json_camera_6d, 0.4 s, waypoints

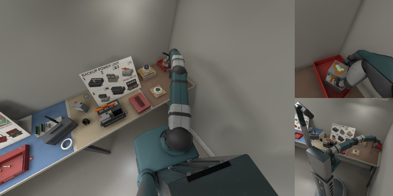R 212 -400 1064, -26 35 90, 50 -75 43, 43, tips 15 17 125, 22 75 126, 4 75 126. Base. Camera 1570, 0 -55 -84
{"arm": {"position": [0.212, -0.400, 1.064], "rotation": [-0.827, -0.562, -0.025, 0.497, -0.752, 0.433], "gripper": 0.043, "thumb": [0.015, 0.017, 0.125], "index": [0.022, 0.075, 0.126], "middle": [0.004, 0.075, 0.126]}, "base": [0.000, 0.000, 0.000]}

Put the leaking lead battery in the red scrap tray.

{"arm": {"position": [0.212, -0.399, 1.063], "rotation": [-0.827, -0.562, -0.026, 0.497, -0.751, 0.435], "gripper": 0.067, "thumb": [0.015, 0.007, 0.125], "index": [0.021, 0.088, 0.125], "middle": [0.004, 0.090, 0.125]}, "base": [0.000, 0.000, 0.000]}
